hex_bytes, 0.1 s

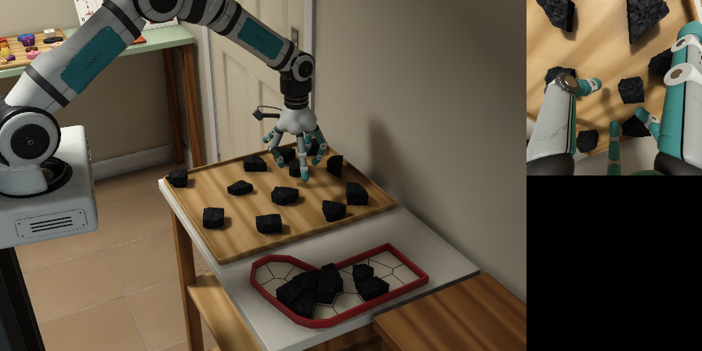R 65 779 1345, 1 100 -2, 91 -1 42, 71, tips 0 -44 147, 112 -36 130, 26 36 147, -26 35 147, -109 -35 133. Base. Camera 849, -2 52 85, 100 3 0

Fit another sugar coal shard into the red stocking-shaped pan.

85582C81481280F8138BD800800800800800800800800800800800800800800800800800800
